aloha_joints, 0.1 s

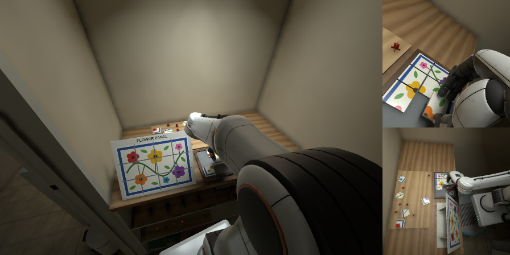R joints 11 -11 133 -63 71 91, 414 -200 942, 6 -1 -100, -13 -99 1, 34, tips 21 39 176, 33 93 177, 9 96 178, -14 61 80, -31 59 72. Torso joints 438. Base. Camera 19 123 1517, 72 -30 -62, -39 -92 0
[0.184, -0.192, 2.318, -1.108, 1.247, 1.595, 0.25, 0.021, 0.039, 0.176, 0.033, 0.093, 0.177, 0.009, 0.096, 0.178, -0.014, 0.061, 0.080, -0.031, 0.059, 0.072, 0.438, 0.000, 0.000, 0.000]

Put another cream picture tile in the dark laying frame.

[0.182, -0.235, 2.399, -1.109, 1.230, 1.625, 0.14, 0.022, 0.045, 0.175, 0.033, 0.093, 0.177, 0.009, 0.092, 0.177, -0.015, 0.061, 0.080, -0.030, 0.059, 0.072, 0.438, 0.000, 0.000, 0.000]
